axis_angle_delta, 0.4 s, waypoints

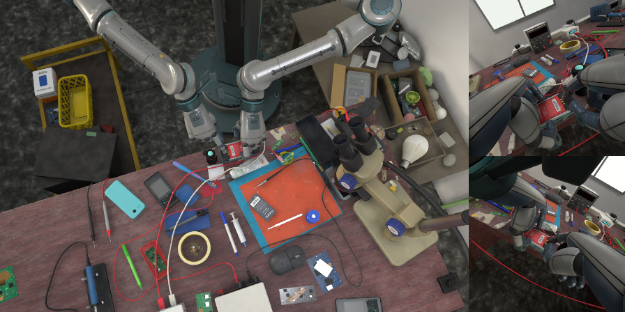R 531 149 12, -13 19 -97, 82 57 1, 0, tips 32 78 94, 29 111 115, 5 29 74, -8 26 69, -19 28 64. L 546 227 14, 23 -23 -95, -83 -55 -7, 22, tips 16 -20 105, 17 -77 105, 6 -37 86, -9 -31 78, -19 -32 71. Camera 860 341 1011, -27 -11 -96, -32 95 -2

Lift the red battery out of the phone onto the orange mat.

right position: 0.0 0.0 -0.2; rotation: -0.18 0.03 -0.98 0.4; thumb: 0.0 0.0 0.0; index: -0.1 -0.3 0.2; middle: 0.0 0.0 0.0; ring: 0.0 0.0 0.0; little: 0.1 0.0 0.0
left position: 0.1 0.1 -0.7; gripper: 2.3; thumb: 0.0 0.0 0.0; index: 0.0 0.0 0.0; middle: 0.0 0.0 0.1; ring: 0.0 -0.1 -0.1; little: 0.0 0.0 0.0
